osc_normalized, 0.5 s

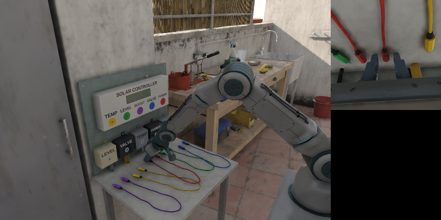R 714 112 19, 56 -6 -82, 8 100 -1, 28. Base. Camera 97 787 637, 56 -74 -38, -80 -59 -3

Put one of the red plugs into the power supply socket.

[0.010, 0.000, -0.009, 0.000, 0.001, -0.014, 0.99, 0.000, 0.000, 0.000]
